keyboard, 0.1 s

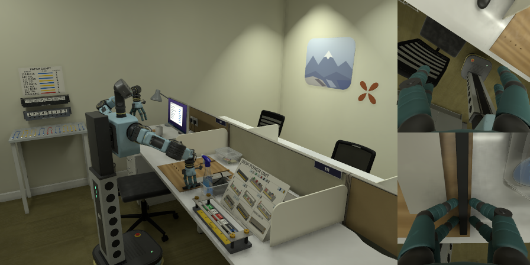R -73 894 1788, 1 100 1, 42 0 -91, 17, tips 19 -17 131, 19 17 131, -19 17 131, -19 -17 131. L -487 546 2271, 0 100 1, 83 1 -56, 112, tips 19 66 131, 19 -66 131, -19 -66 131, -19 66 131. Base. Camera 1672, -1 28 96, 100 2 0

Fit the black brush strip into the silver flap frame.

R> x9 middle 0 -3 0 ring 0 3 0
